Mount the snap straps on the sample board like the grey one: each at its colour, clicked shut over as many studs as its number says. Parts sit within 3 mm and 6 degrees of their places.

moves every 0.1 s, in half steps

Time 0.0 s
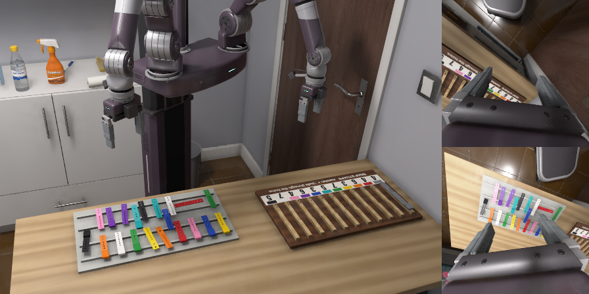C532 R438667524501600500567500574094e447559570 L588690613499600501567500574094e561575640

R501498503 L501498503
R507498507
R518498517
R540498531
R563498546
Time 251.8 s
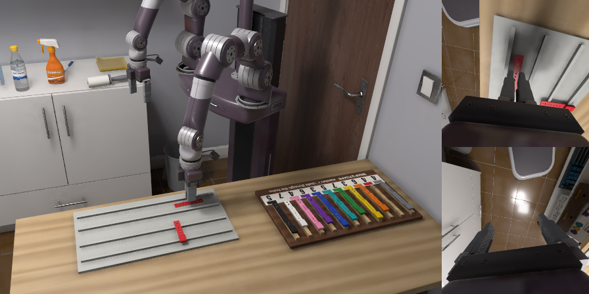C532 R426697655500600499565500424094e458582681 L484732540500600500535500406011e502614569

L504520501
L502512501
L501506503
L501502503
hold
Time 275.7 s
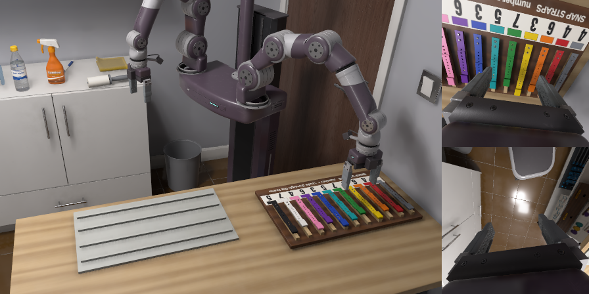C532 R426697655500600500565500424094e458582680 L617715543501600500595499531094e582611578

L390474496
L391476494
L391476494
L391476494
L391476494
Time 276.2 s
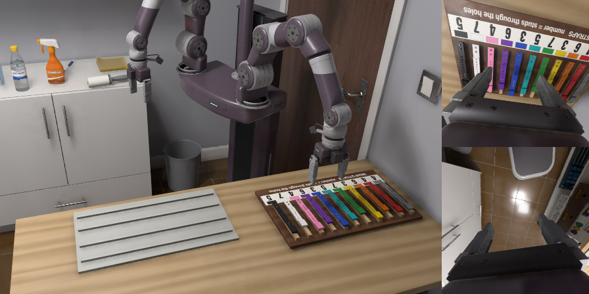C532 R426697655500600500565500424094e458582680 L589709541501600500595499531094e566599579

L391474494
L391474494
L392476495
L398478496
L416482498
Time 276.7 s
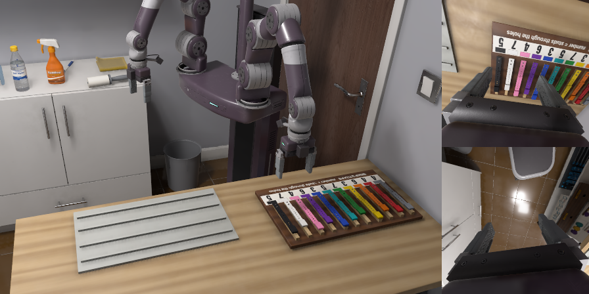C532 R426697655500600500565500424094e458582680 L562703539501600500595499531094e550592581

L437486499
L463490498
L482494498
L494496500
L497498501499500502500
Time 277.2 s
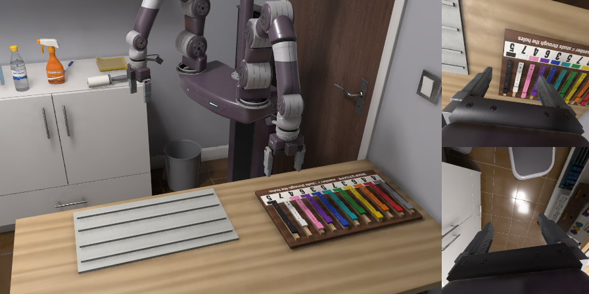C532 R426697655500600499565500424094e458582680 L556702539501600500595499531094e545591582

hold
hold
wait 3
L501498503
hold
hold
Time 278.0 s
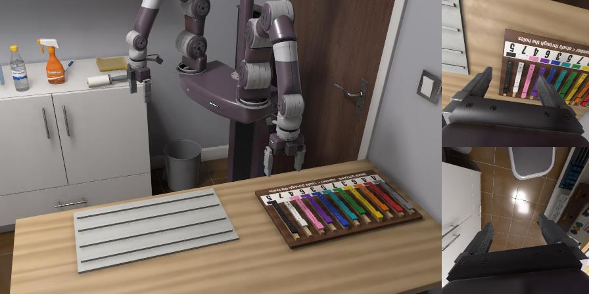C532 R426697655500600499565500424094e458582680 L556702539500600500595500531094e546591583

hold
hold
hold
hold
hold
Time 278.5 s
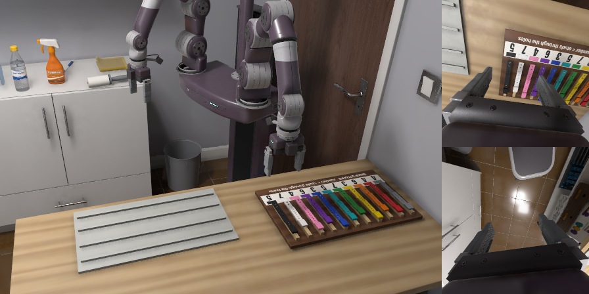C532 R426697655500600499565500424094e458582680 L556702539500600500595500531094e545591583

hold
hold
hold
hold
hold
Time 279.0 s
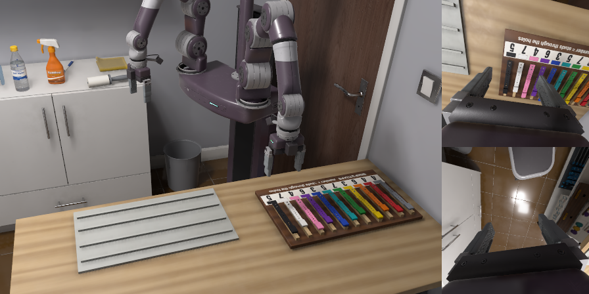C532 R426697655500600499565500424094e458582680 L556702539500600500595500531094e545591583

done
